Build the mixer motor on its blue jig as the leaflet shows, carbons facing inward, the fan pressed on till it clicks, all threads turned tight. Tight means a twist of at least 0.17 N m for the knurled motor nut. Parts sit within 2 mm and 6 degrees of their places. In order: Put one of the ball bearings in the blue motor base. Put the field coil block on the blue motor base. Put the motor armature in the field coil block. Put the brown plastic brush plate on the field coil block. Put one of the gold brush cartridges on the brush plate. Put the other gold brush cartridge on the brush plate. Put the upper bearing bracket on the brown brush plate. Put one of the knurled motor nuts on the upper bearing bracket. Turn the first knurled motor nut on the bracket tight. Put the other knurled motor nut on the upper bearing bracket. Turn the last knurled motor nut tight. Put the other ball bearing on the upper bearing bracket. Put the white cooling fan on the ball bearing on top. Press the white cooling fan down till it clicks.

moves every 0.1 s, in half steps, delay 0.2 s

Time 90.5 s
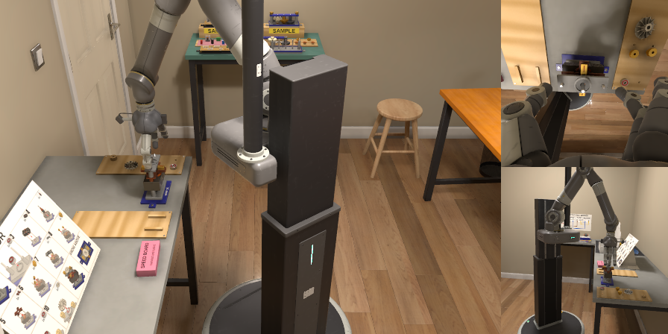C532 R418718621499600502501498600118t500428676i530623659m500569678r470619662e470566601

hold
hold
hold
R498486501t500508500m500491500
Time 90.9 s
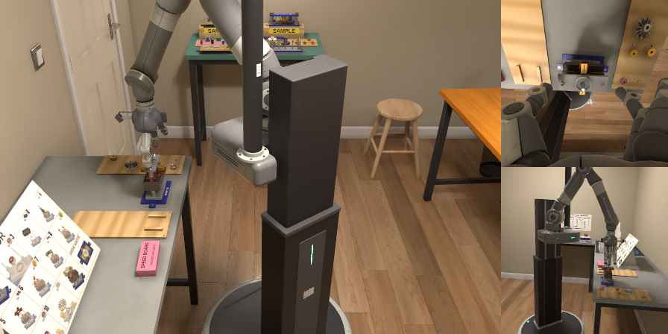C532 R418718621499600502501498600117t500429676i530624657m500569678r470624658e470566601

R498470504t500512500m500488500
R495458517m500488500
R491458533t500507500m500488500
R478484556500498500500t500505500m500488500
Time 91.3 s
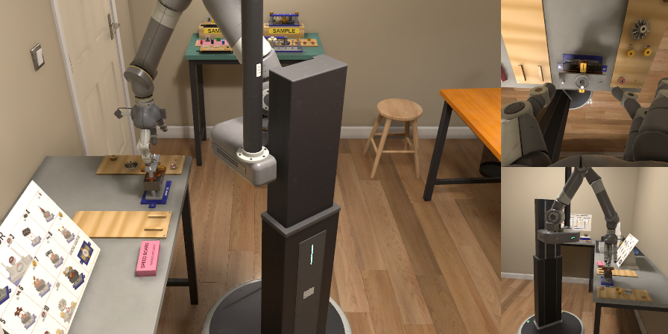C532 R417711624499600502501498600095t500439676i530624657m500557678r470624658e474564601

R468518576499494498500t500505500m500488500
R466538589499478498500t500507500m500488500
R466544589500462500500t500509500m500488500
R471544582501446502500t500509500m500488500
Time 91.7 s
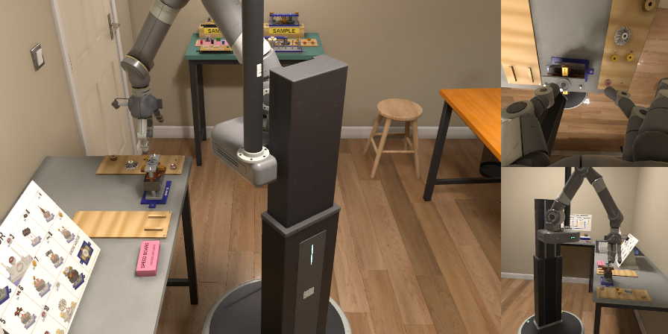C532 R410715641500600501489499599075t500444676i530625657m500543678r470624658e468569609

R472546574501436502500t500511500m500495500
R476562563501440502500t500512500m500495500
R481578551501450502500t500512500m500496500
R488582530501466502500t500512500
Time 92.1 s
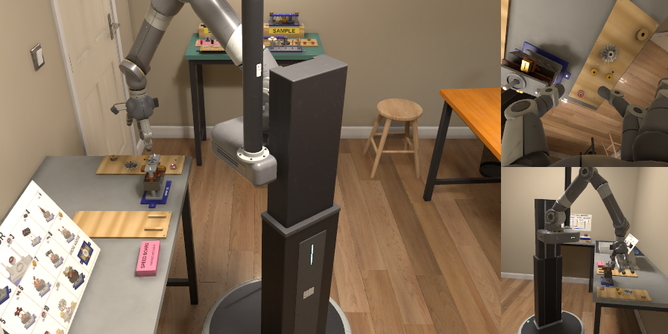C532 R405725655500600501451499587057t500454676i530625657m500535678r470624658e460579624

R494574512501482502500t500502499i500499501m500495499r500500499
R498554504t500503500i500500499m500499500r500501499
R500532500t500503499i500499500m500497499
R502516499t500507499i500496503m500492499r500501499
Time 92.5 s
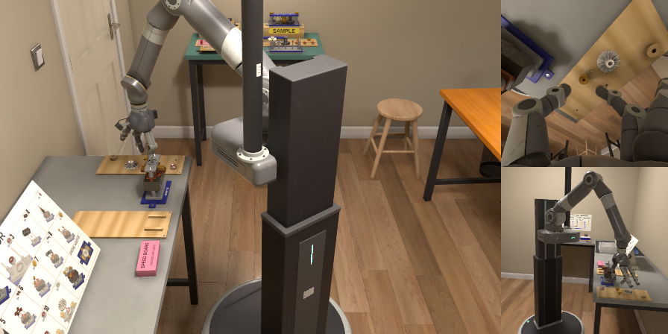C532 R403741659499600501437499577045t500462676i530624658m500530678r470621660e453590632

Rt500501500i500501499m500499500r500503497
Rt500504499i500500501m500496499r500501499
Rt500500501i500503498m500505501r500505496
hold
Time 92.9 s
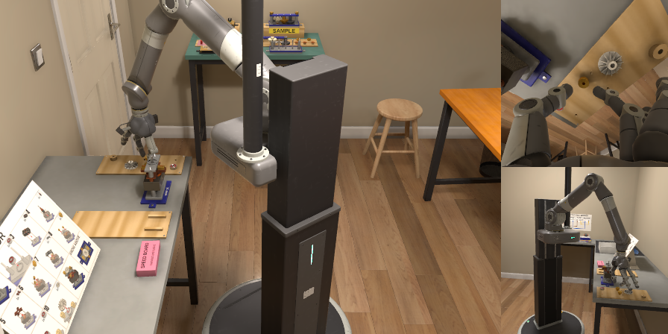C532 R403743659499600502437498578037t500466675i530624658m500526677r470621661e452591632

Rr500503497
Rr500501499
Ri500502498
Rt500505500i500502498m500496500
R500508500t500506499m500495500
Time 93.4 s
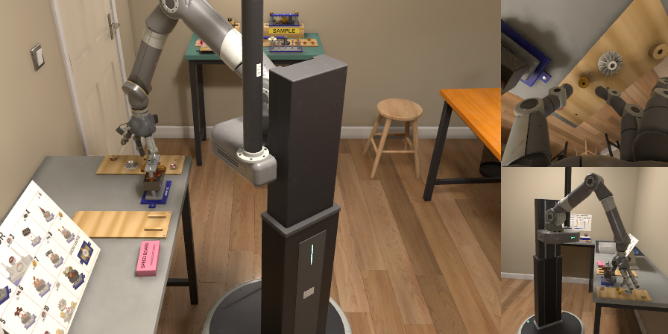C532 R403743659499600502437498578041t500466676i530623659m500530678r470625657e452591632

R500518500t500506499m500495500
R500530500t500506500m500495500
R500538500m500495500
R500532500t500504500m500495500
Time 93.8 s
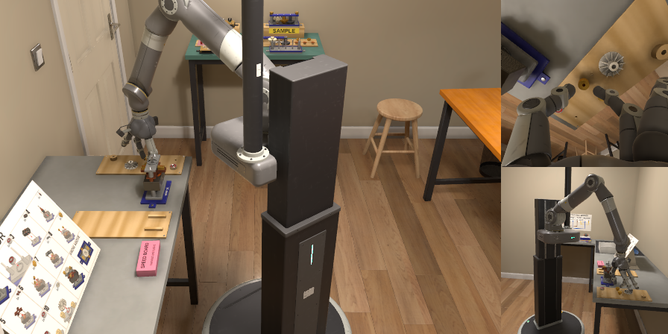C532 R403747659499600502437498578029t500472676i530622659m500525678r470625657e450594633

R500520500t500505500m500495500
R500508500t500505500m500495500
Rt500501499i500502498m500498499
Rt500503498i500500499m500493497r500496503
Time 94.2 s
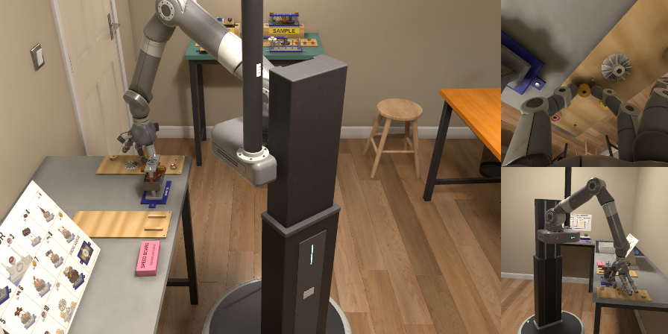C532 R403752659499600502437498578021t500477676i530622659m500521678r470625657e448598634

Rt500505498i500495504m500491496r500493506
Ri500492506r500493506
Ri500493505r500492506
Ri500496503m500492498r500492506
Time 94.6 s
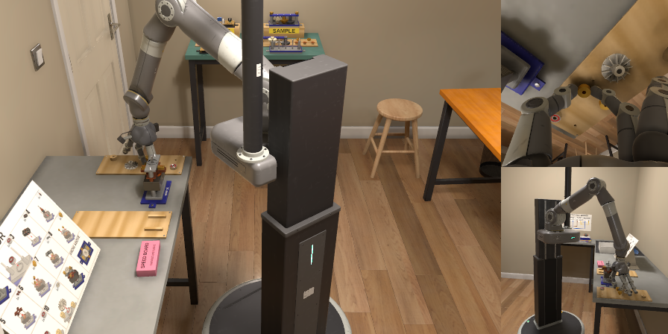C532 R403752659499600502437498578020t500476676i530614666m500520677r470619662e448598634

R500498500i500499500r500492506
R502486499498498501500i500501499r500492505
R505470493498494501500i500501499r500492505
R512448480500482500500r500492505
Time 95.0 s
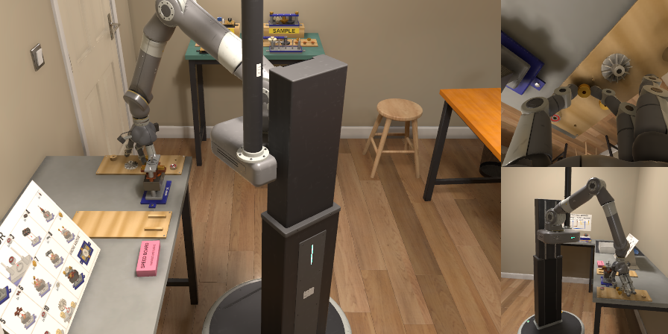C532 R403750659498600501436498577020t500477676i530604673m500520678r470608670e449597634

R520430464500468500500r500492504
R525420452500456500500
R529418446500450500500
R531418442500448497500r500495502
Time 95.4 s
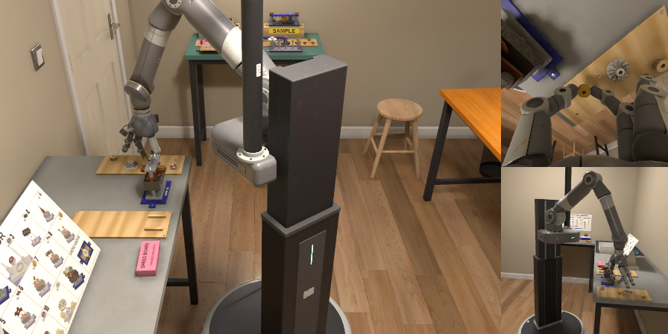C532 R407737652497600501421497561020t500477676i530603673m500520678r470599674e458584630

R531420442500448497500
R531428442499450498500
R529440446499452498500
R524464456499460498500
